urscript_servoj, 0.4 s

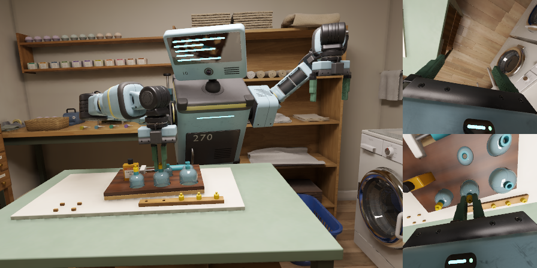R joints 139 49 -95 101 -78 95 -118, 522 -260 102, 0 0 -100, 18 98 1, 13. L joints 3 137 48 87 129 -98 30, 493 331 281, 0 0 -100, 0 100 0, 110. Torso joints 328. Base. Camera 1310 -260 344, -97 16 -19, 17 98 -4
servoj([2.4207, 0.8518, -1.6570, 1.7567, -1.3609, 1.6578, -2.0589]) # right
rq_move(224) # right
servoj([0.0534, 2.3876, 0.8307, 1.5155, 2.2593, -1.7171, 0.5304]) # left
rq_move(0) # left
set_torso([0.328])
set_base([0.000, 0.000, 0.0000])

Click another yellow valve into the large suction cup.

servoj([2.4246, 0.8518, -1.6531, 1.7578, -1.3576, 1.6630, -2.0571]) # right
rq_move(254) # right
set_base([0.000, 0.000, -0.0003])
